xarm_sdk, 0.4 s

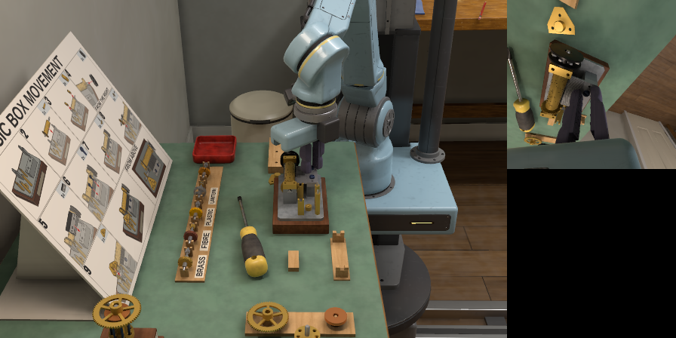R 487 -132 67, 0 0 -100, -60 80 0, 13. Base. Camera 1441 -172 641, -85 -6 -52, -5 100 -4
arm.set_servo_cartesian([487.1, -132.2, 66.8, 179.9, -0.2, -142.9])
arm.set_gripper_position(151)
base.move(0.0, 0.0, 0.0)

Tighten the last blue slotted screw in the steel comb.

arm.set_servo_cartesian([484.8, -136.0, 67.3, 179.9, 0.0, -97.6])
